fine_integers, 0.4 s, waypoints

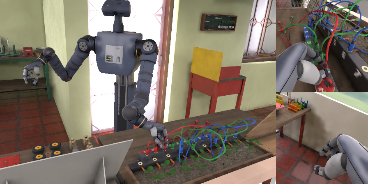R 417 -415 214, 36 16 -92, 74 -65 17, 15, tips 15 25 124, 15 68 126, 6 43 74, -10 40 66, -21 39 59. L 563 438 53, 42 49 -76, 69 -72 -9, 0, tips 20 -36 124, 17 -57 126, 7 -45 63, -10 -43 55, -22 -42 50. Base. Camera 1451 557 611, -91 -26 -32, -29 96 4
41683,-41495,21433,27764,13120,6342,1535,1527,2545,12430,1536,6834,12566,642,4326,7398,-1009,4046,6571,-2107,3942,5912,56270,43827,5301,-24965,-9525,-8557,38,2049,-3580,12368,1679,-5741,12626,681,-4494,6295,-978,-4310,5539,-2235,-4215,5046,0,0,0

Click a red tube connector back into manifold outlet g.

41931,-41313,21420,27736,13160,6301,1493,1488,2537,12404,1529,6801,12564,638,4341,7412,-977,4077,6503,-2075,3946,5924,56281,44028,5399,-25395,-9909,-8765,45,1609,-3535,12284,1633,-5732,12374,581,-4394,6995,-977,-4096,6308,-2077,-4000,5514,8,9,-7
